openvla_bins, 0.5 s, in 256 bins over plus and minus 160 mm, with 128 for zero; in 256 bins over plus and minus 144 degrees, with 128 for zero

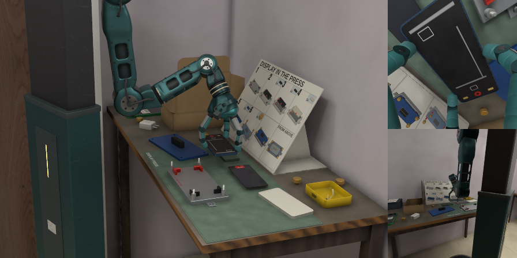R 89 41 1818, -1 94 35, -72 -25 65, 105, tips 0 -64 152, 48 28 153, -55 32 152. Base. Camera 731, 2 -94 -34

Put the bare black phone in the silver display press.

97 146 51 128 126 128 156 128 128 128 128 128 128 128 128 128 128 128 128
